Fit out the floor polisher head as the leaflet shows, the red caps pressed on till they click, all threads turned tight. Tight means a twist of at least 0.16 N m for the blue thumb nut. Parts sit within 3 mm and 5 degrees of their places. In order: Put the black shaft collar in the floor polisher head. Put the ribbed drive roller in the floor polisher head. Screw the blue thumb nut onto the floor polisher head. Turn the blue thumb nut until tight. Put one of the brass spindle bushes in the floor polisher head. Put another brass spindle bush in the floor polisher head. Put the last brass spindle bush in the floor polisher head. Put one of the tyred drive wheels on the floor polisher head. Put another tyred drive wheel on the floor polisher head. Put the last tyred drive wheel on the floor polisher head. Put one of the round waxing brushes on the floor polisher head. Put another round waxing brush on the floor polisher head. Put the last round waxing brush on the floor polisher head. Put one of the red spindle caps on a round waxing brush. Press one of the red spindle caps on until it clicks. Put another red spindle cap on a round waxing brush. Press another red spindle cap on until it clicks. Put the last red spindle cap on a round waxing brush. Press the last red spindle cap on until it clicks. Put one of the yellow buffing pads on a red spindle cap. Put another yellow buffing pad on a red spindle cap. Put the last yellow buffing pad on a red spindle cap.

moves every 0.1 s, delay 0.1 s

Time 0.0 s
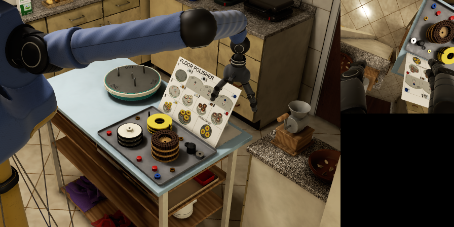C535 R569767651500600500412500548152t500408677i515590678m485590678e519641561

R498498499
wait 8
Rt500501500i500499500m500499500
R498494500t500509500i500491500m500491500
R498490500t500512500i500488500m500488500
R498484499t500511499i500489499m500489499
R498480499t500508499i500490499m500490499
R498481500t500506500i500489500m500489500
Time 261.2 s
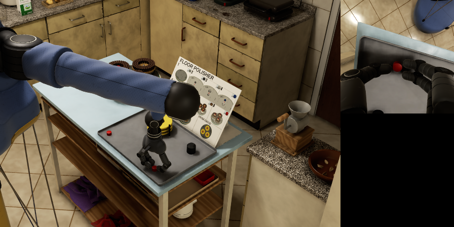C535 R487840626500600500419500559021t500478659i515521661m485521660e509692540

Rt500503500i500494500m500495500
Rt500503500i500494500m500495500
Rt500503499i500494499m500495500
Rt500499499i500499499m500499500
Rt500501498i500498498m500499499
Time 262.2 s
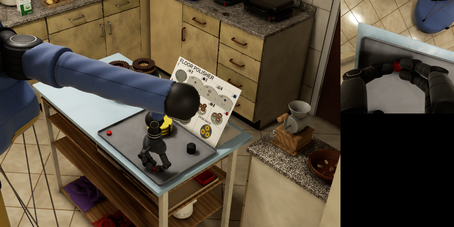C535 R487840626500600500419500559012t500481658i515514660m485516660e508692539

R499493501m500496498
R499488504
R497484512
R496482522
R495482532e511496527
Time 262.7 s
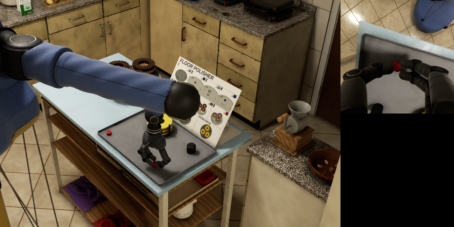C535 R486835630500600501419500559011t500481659i515514660m485516660e509692540

R494482541e513497536
R494482547e513499543
R492483549e513497547
R492483551
R492484551500499500500
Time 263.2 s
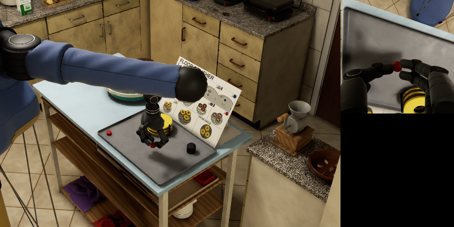C535 R483826654500600501419500559011t500481659i515514660m485516660e515690561

R492485551
R493485551
R493485552
R492485552
R492485552
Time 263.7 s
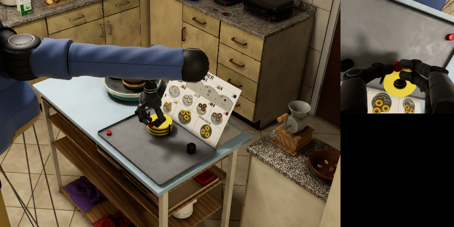C535 R480819682500600500419500558011t500481659i515514660m485516660e518689589

R492486552e497490550
R492486551500499500500e495489551
R493485552e493493548
R493485551e492495545
R492485551e491496544
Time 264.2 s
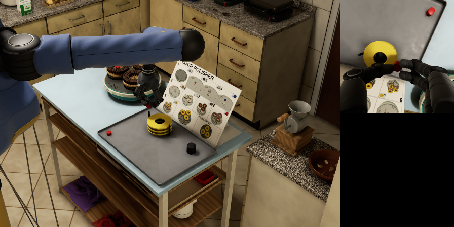C535 R476811711499600500418500557011t500481659i515514660m485516660e515684617

R492485552e488495545
R492485552
R492485552
R493485551
R492486551e479486546
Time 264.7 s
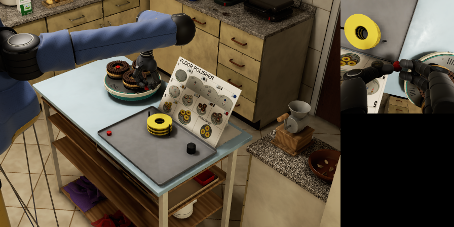C535 R472804739499600500418499557011t500481659i515514660m485516660e508681642

R492486551501499499500e476479547
R492484552e475486545
R492485552e474494543
R493486552
R493488552
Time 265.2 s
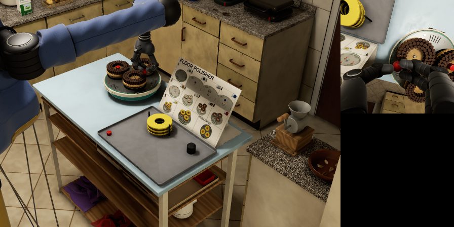C535 R468797768499600500417499556011t500481659i515514660m485516660e494674667

R492490552
R492494552
R492501549
R492508543
R494515532e464517533
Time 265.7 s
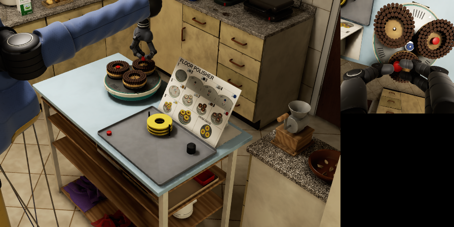C535 R465795796499600500418499557011t500481659i515514660m485516660e475676690

R496519521e474516524
R498519510e484518514
R499515503
R500510500
R498506499
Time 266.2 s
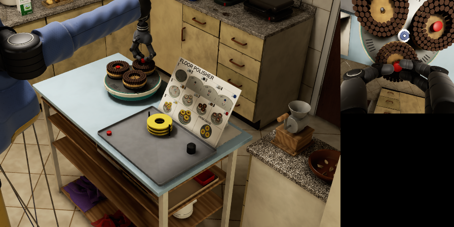C535 R464804805499600500418499557011t500481659i515514660m485516660e464683700

R497503499
hold
hold
hold
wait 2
R499499498
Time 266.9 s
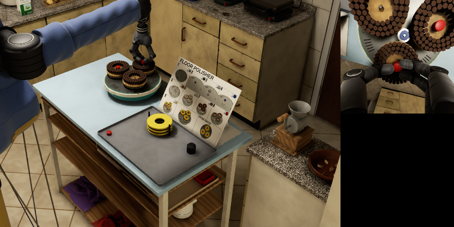C535 R464806805500600500418499557011t500481659i515514660m485516660e464684700

hold
hold
hold
R499500499500499500500
R500503499
R500504499
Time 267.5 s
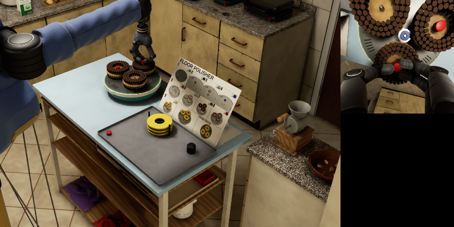C535 R464806804499600501417499556011t500481659i515514660m485516660e464684700

R499503499
R498502499
R498502499
R498501499
R499500499
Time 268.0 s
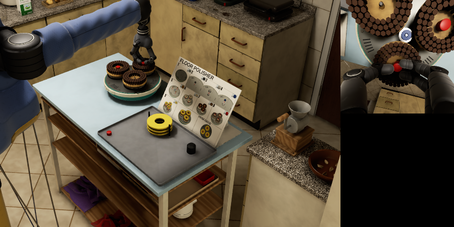C535 R464809804499600500417499556011t500481659i515514660m485516660e464686700

R499500499
hold
hold
R498499499t500503498i500498499m500498499
R498498499t500500499i500499500m500499500
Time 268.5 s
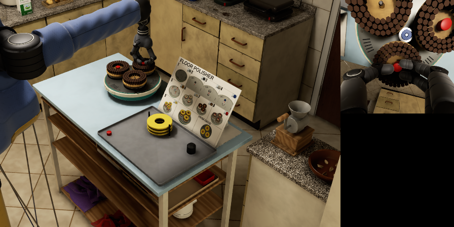C535 R464809804499600501417499556011t500481659i515514660m485515659e464686700

Rt500498500i500502500m500502500
R498496499t500497500i500503500m500503500
R498496499t500495500i500507500m500506500
R499495499t500488500i500515500m500513500
R497493500t500484504i500521506m500520507
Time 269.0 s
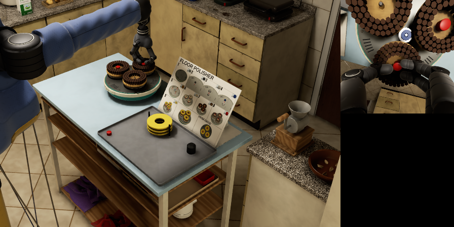C535 R464809804499600501417499556018t500478659i515517660m485518659e464686700

R495489502t500483512i500521515m500523517
R491487504499501499500t500485515
R488487506
R485490508i500504503m500502502
R484493509t500498502
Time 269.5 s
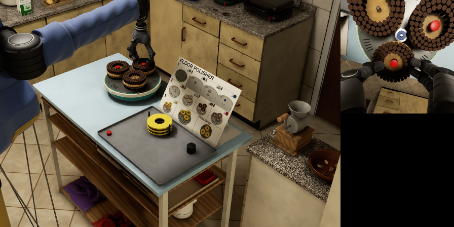C535 R461804806500600500417500556067t500454674i515542675m485545676e461684702

R484497509t500500499
R485500509t500500499
R489503506
R492505503
R495506501
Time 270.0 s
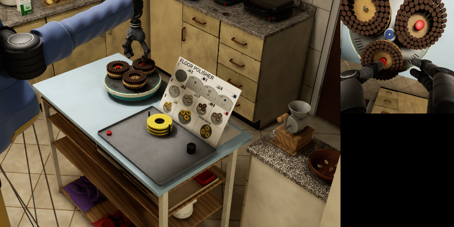C535 R454803811500600499418500557070t500453675i515545676m485545676e455685707

R498506500
R499506499
R498507499t500500501
R498509499
R499510499
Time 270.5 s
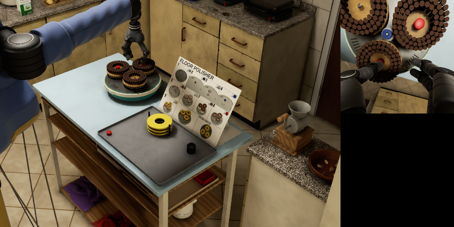C535 R453806812501600499418501557070t500453674i515545676m485545676e453687708

R499511499
hold
Rt500499502
R499510499
R499509499t500503496i500496494m500496494
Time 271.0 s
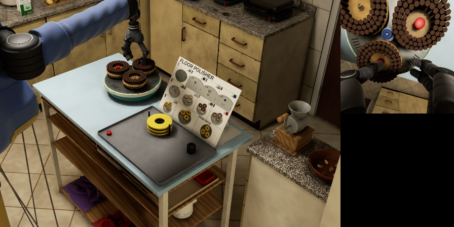C535 R453806812503600498418504557070t500453674i515545676m485545676e450687710

R499506499t500509490i500488484m500488484
R499501499t500513485i500489485m500489485e507500495
R498492499t500513489i500490491m500490491
R498482498i500491497m500491497
R497480496t500503498i500494499m500494499
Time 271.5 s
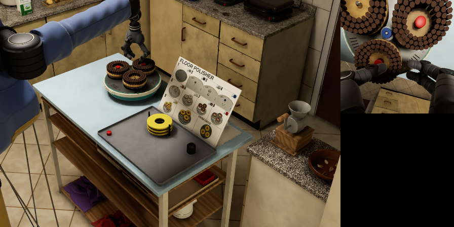C535 R454807812501600499418502557044t500466661i515532661m485532661e452686708

R498483495t500503499i500495500m500495500
R497484491500498500500t500505500i500497500m500497500
R495483486500496500500t500503500i500501500m500501500
R495486483500491500500t500503499i500500499m500500499
R496492481499486501500t500502500i500499500m500498500
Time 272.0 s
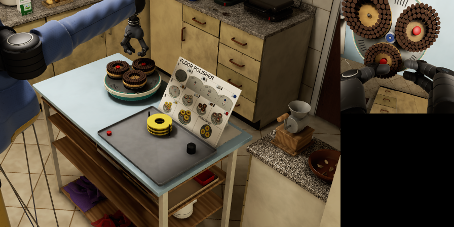C535 R453797808501600500416501554030t500472659i515525660m485525660e459679704

R494496479499483501500t500500499m500498500
R494496479500482500500t500502499i500497499m500497499
R494497478500482500500t500501500i500499500m500499500
R493499477499482501500t500502500i500499500m500499500e510491490
R494500478499481500500t500500501
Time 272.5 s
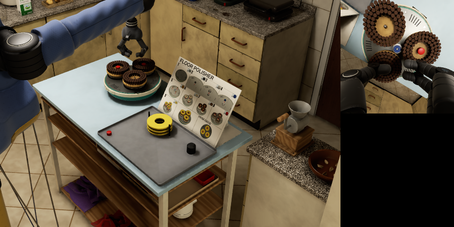C535 R450795798501600500403501526026t500474657i515523659m485523659e469673696

R494500478499481500500t500500501i500500501m500501501
R494501478500482501500
R495502478500482501500
R495502477499481500500
R494503478499481500500
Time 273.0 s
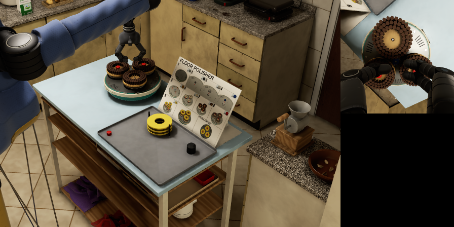C535 R448796786500600500400500491026t500475659i515523660m485524660e475668689

R493503478500482500500
R494503478500482500500
R494502478500482501500e506495493
R494503478499482501500
R495504478499481500500
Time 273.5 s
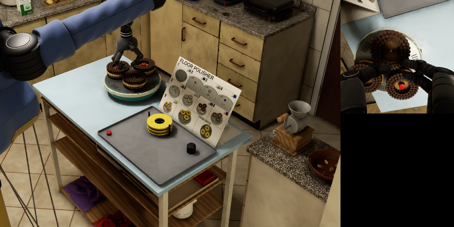C535 R446799774501600500410501457026t500475659i515523661m485524660e480664683

R494504478500481500500
R494503478500482500500
R494503478500482500500
R494503479499481501500
R494503479499481501500e504494493
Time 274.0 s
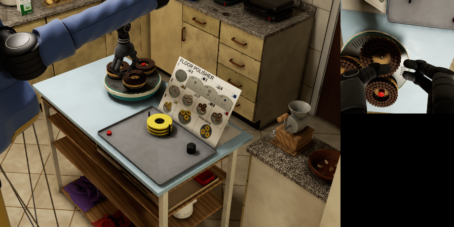C535 R443801762501600500431501428026t500475659i515523661m485524660e484661677

R494504478500482500500
R494503478500482500500
R495503478500482500500e508502490
R494503479500482500500e512514488
R494504479499481500500e511513489
